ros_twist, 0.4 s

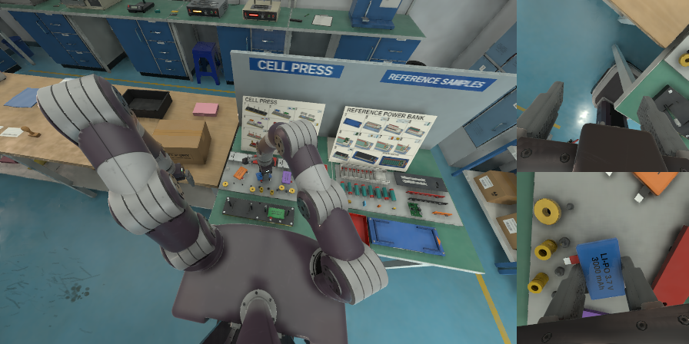R 465 61 874, 1 0 -100, 90 44 1, 45. L 282 392 992, 0 1 -100, 42 -91 0, 94. Base. Camera 11 13 1637, 52 9 -85, 16 -99 0

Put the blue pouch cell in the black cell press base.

right_twist: {linear: {x: -0.182, y: 0.156, z: 0.041}, angular: {x: -0.10, y: 0.07, z: -0.73}}
right_gripper: {position: 0.041}
left_twist: {linear: {x: 0.000, y: 0.001, z: 0.000}, angular: {x: 0.00, y: 0.00, z: 0.00}}
left_gripper: {position: 0.094}
cmd_vel: {linear: {x: 0.000, y: 0.000}, angular: {z: 0.000}}
